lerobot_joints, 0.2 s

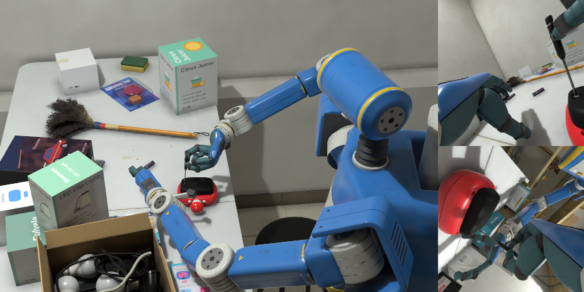R joints 1 89 -27 109 10 37 -27, 525 -307 135, 93 32 -15, -33 94 -2, 0, tips 17 37 106, 19 54 108, 6 45 63. L joints 63 3 -68 54 8 -9 73, 634 -289 50, 21 -62 -76, -65 49 -58, 85, tips 15 3 124, 21 -97 125, 4 -97 125. Torso joints 503. Base. Camera 262 1216 1363, 8 -79 -60, -99 -11 0
{"right_j1.pos": 1.0, "right_j2.pos": 88.6, "right_j3.pos": -27.5, "right_j4.pos": 108.7, "right_j5.pos": 10.1, "right_j6.pos": 37.2, "right_j7.pos": -26.6, "right_grip.pos": 0, "right_thumb_x.pos": 16.5, "right_thumb_y.pos": 37.2, "right_thumb_z.pos": 106.4, "right_index_x.pos": 18.9, "right_index_y.pos": 54.1, "right_index_z.pos": 108.2, "right_middle_x.pos": 6.5, "right_middle_y.pos": 45.3, "right_middle_z.pos": 63.0, "left_j1.pos": 63.3, "left_j2.pos": 2.6, "left_j3.pos": -68.5, "left_j4.pos": 54.5, "left_j5.pos": 7.8, "left_j6.pos": -8.8, "left_j7.pos": 72.6, "left_grip.pos": 88, "left_thumb_x.pos": 15.2, "left_thumb_y.pos": 3.1, "left_thumb_z.pos": 124.3, "left_index_x.pos": 21.1, "left_index_y.pos": -96.5, "left_index_z.pos": 125.4, "left_middle_x.pos": 4.2, "left_middle_y.pos": -96.8, "left_middle_z.pos": 125.2, "t1.pos": 503.2, "forward.pos": 0.0, "left.pos": 0.0, "turn_left.pos": 0.0}

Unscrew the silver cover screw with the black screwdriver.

{"right_j1.pos": 11.1, "right_j2.pos": 86.9, "right_j3.pos": -35.3, "right_j4.pos": 100.1, "right_j5.pos": 1.1, "right_j6.pos": 51.0, "right_j7.pos": -19.3, "right_grip.pos": 0, "right_thumb_x.pos": 19.5, "right_thumb_y.pos": 51.1, "right_thumb_z.pos": 98.9, "right_index_x.pos": 21.8, "right_index_y.pos": 39.9, "right_index_z.pos": 97.9, "right_middle_x.pos": 6.5, "right_middle_y.pos": 45.4, "right_middle_z.pos": 62.9, "left_j1.pos": 63.4, "left_j2.pos": 2.5, "left_j3.pos": -68.6, "left_j4.pos": 54.2, "left_j5.pos": 7.9, "left_j6.pos": -8.7, "left_j7.pos": 72.6, "left_grip.pos": 88, "left_thumb_x.pos": 15.3, "left_thumb_y.pos": 2.9, "left_thumb_z.pos": 123.9, "left_index_x.pos": 21.1, "left_index_y.pos": -96.7, "left_index_z.pos": 125.3, "left_middle_x.pos": 4.2, "left_middle_y.pos": -97.0, "left_middle_z.pos": 125.2, "t1.pos": 503.0, "forward.pos": -0.1, "left.pos": -0.1, "turn_left.pos": 0.0}
